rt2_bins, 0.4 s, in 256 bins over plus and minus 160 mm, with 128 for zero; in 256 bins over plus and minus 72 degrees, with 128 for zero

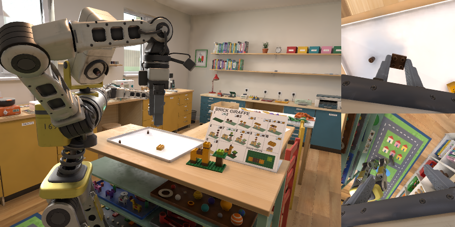R 279 -373 382, 0 0 -100, 0 -100 0, 110. L 410 602 95, 18 7 -98, 31 -95 -1, 31. Base. Camera 207 -957 514, 18 96 -21, 98 -18 4

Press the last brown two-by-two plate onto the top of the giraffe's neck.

0 128 128 128 128 128 128 0 156 55 141 128 128 111 206 128 128 128
